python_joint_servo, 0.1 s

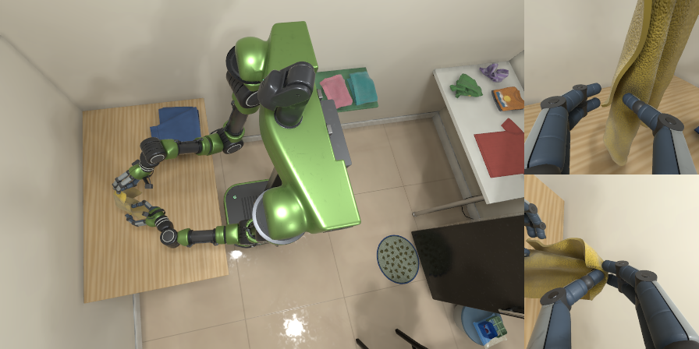R joints -16 6 121 5 -93 -7, 619 -33 439, 87 41 -27, 25 12 96, 0, tips 0 -19 142, 12 -4 144, -12 -3 145. L joints -7 2 81 80 -57 7, 632 24 249, 89 -39 -24, -41 -91 -5, 30, tips 0 24 145, 12 -23 147, -12 -23 146. Torso joints 818. Base. Camera 205 300 1524, -13 -27 -95, -98 18 9
right.servo_j([-0.283, 0.111, 2.112, 0.090, -1.631, -0.128])
right.gripper.move(0.000)
right.move_thumb(0.000, -0.019, 0.142)
right.move_index(0.012, -0.004, 0.144)
right.move_middle(-0.012, -0.003, 0.145)
left.servo_j([-0.119, 0.028, 1.422, 1.390, -1.002, 0.114])
left.gripper.move(0.030)
left.move_thumb(0.000, 0.024, 0.145)
left.move_index(0.012, -0.023, 0.147)
left.move_middle(-0.012, -0.023, 0.146)
torso.move(0.818)
base.move(0.000, 0.000, 0.000)

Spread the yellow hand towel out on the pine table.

right.move_thumb(0.000, 0.006, 0.130)
right.move_index(0.012, -0.023, 0.132)
right.move_middle(-0.012, -0.022, 0.132)
